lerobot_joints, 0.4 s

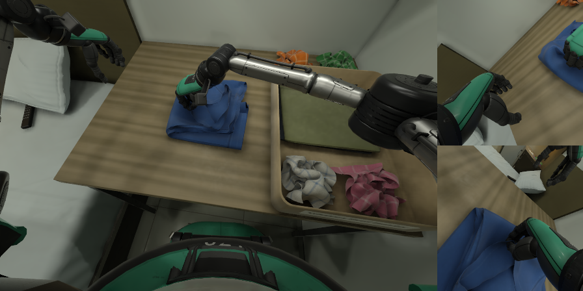R joints 80 15 -86 78 76 -48 -14, 531 111 813, 8 -2 -100, 27 96 0, 0, tips 14 49 120, 18 58 125, 4 55 124, -13 54 122, -27 56 109. L joints 38 46 -7 101 53 -84 0, 563 335 930, -1 0 -100, -97 26 1, 62, tips 15 -8 125, 21 -85 125, 4 -86 126, -12 -86 122, -27 -88 110. Torso joints 221. Base. Head 2 52. Camera 138 3 1253, 49 3 -87, 4 -100 -1
{"right_j1.pos": 79.5, "right_j2.pos": 14.7, "right_j3.pos": -85.8, "right_j4.pos": 77.7, "right_j5.pos": 75.8, "right_j6.pos": -48.1, "right_j7.pos": -14.4, "right_grip.pos": 0, "right_thumb_x.pos": 13.8, "right_thumb_y.pos": 49.0, "right_thumb_z.pos": 119.5, "right_index_x.pos": 18.4, "right_index_y.pos": 58.2, "right_index_z.pos": 124.8, "right_middle_x.pos": 3.9, "right_middle_y.pos": 54.9, "right_middle_z.pos": 123.6, "right_ring_x.pos": -12.5, "right_ring_y.pos": 53.7, "right_ring_z.pos": 121.9, "right_little_x.pos": -27.4, "right_little_y.pos": 55.6, "right_little_z.pos": 109.3, "left_j1.pos": 38.3, "left_j2.pos": 45.8, "left_j3.pos": -7.4, "left_j4.pos": 100.7, "left_j5.pos": 52.6, "left_j6.pos": -84.5, "left_j7.pos": -0.1, "left_grip.pos": 65, "left_thumb_x.pos": 14.7, "left_thumb_y.pos": -8.2, "left_thumb_z.pos": 124.5, "left_index_x.pos": 21.1, "left_index_y.pos": -85.3, "left_index_z.pos": 125.5, "left_middle_x.pos": 3.6, "left_middle_y.pos": -85.8, "left_middle_z.pos": 125.6, "left_ring_x.pos": -12.4, "left_ring_y.pos": -86.2, "left_ring_z.pos": 121.7, "left_little_x.pos": -27.3, "left_little_y.pos": -88.1, "left_little_z.pos": 109.6, "t1.pos": 221.3, "forward.pos": 0.0, "left.pos": 0.0, "turn_left.pos": 0.0, "pan.pos": 2.4, "tilt.pos": 51.8}

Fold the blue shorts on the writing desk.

{"right_j1.pos": 80.8, "right_j2.pos": 16.5, "right_j3.pos": -84.6, "right_j4.pos": 79.9, "right_j5.pos": 76.8, "right_j6.pos": -50.0, "right_j7.pos": -14.2, "right_grip.pos": 0, "right_thumb_x.pos": 19.4, "right_thumb_y.pos": 72.2, "right_thumb_z.pos": 106.7, "right_index_x.pos": 19.4, "right_index_y.pos": 39.0, "right_index_z.pos": 116.7, "right_middle_x.pos": 4.4, "right_middle_y.pos": 48.3, "right_middle_z.pos": 120.5, "right_ring_x.pos": -12.5, "right_ring_y.pos": 52.0, "right_ring_z.pos": 121.3, "right_little_x.pos": -27.2, "right_little_y.pos": 54.3, "right_little_z.pos": 109.3, "left_j1.pos": 38.3, "left_j2.pos": 45.8, "left_j3.pos": -7.4, "left_j4.pos": 100.7, "left_j5.pos": 52.6, "left_j6.pos": -84.5, "left_j7.pos": -0.1, "left_grip.pos": 65, "left_thumb_x.pos": 14.8, "left_thumb_y.pos": -8.7, "left_thumb_z.pos": 124.5, "left_index_x.pos": 21.1, "left_index_y.pos": -85.5, "left_index_z.pos": 125.5, "left_middle_x.pos": 3.7, "left_middle_y.pos": -86.0, "left_middle_z.pos": 125.6, "left_ring_x.pos": -12.4, "left_ring_y.pos": -86.5, "left_ring_z.pos": 121.7, "left_little_x.pos": -27.2, "left_little_y.pos": -88.1, "left_little_z.pos": 109.6, "t1.pos": 221.3, "forward.pos": 0.0, "left.pos": 0.0, "turn_left.pos": 0.0, "pan.pos": 2.4, "tilt.pos": 51.8}
